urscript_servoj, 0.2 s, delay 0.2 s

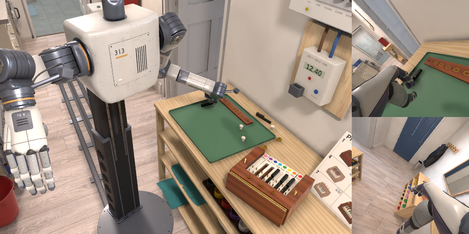R joints 116 95 -83 132 -101 94 -127, 391 -410 577, 0 0 -100, 94 -34 0, 96, tips 15 -12 123, 21 106 124, 4 106 125, -13 107 122, -28 104 102. L joints -38 13 38 97 -11 -91 113, 19 593 82, -13 9 -99, 79 -59 -16, 14, tips 15 -32 124, 23 -61 125, 6 -62 125, -10 -40 66, -21 -39 60. Torso joints 912. Base. Camera 905 -492 1056, -59 53 -61, 66 75 0
servoj([2.0194, 1.6576, -1.4523, 2.3017, -1.7566, 1.6485, -2.2164]) # right
rq_move(0) # right
set_thumb([0.015, -0.012, 0.123]) # right
set_index([0.021, 0.106, 0.124]) # right
set_middle([0.004, 0.106, 0.125]) # right
set_ring([-0.013, 0.107, 0.122]) # right
set_little([-0.028, 0.104, 0.102]) # right
servoj([-0.6601, 0.2269, 0.6643, 1.6914, -0.1910, -1.5879, 1.9727]) # left
rq_move(218) # left
set_thumb([0.015, -0.032, 0.124]) # left
set_index([0.023, -0.061, 0.125]) # left
set_middle([0.006, -0.062, 0.125]) # left
set_ring([-0.010, -0.040, 0.066]) # left
set_little([-0.021, -0.039, 0.060]) # left
set_torso([0.912])
set_base([0.000, 0.000, 0.0000])

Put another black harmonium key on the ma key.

servoj([2.0194, 1.6557, -1.4521, 2.3002, -1.7566, 1.6499, -2.2167]) # right
servoj([-0.6482, 0.2415, 0.9171, 1.4745, 0.0327, -1.5359, 1.9997]) # left
set_base([0.000, 0.000, 0.0005])
